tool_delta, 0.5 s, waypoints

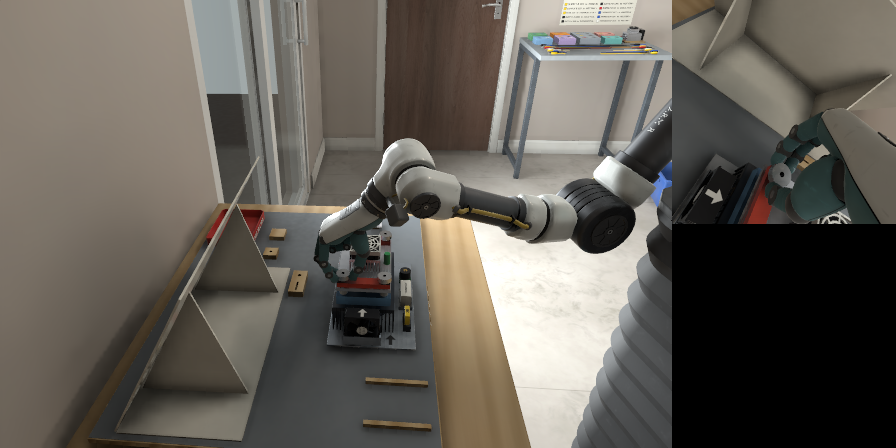R 0 514 681, 1 100 0, -100 1 8, 16, tips 16 31 124, 23 62 125, 6 62 124, -10 40 60, -21 40 54. Base. Camera 1466, -1 52 85, 100 2 0

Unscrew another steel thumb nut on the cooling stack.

R500501500499500382485t499513496i499494498m500495498r500501497l500501498 B500500500
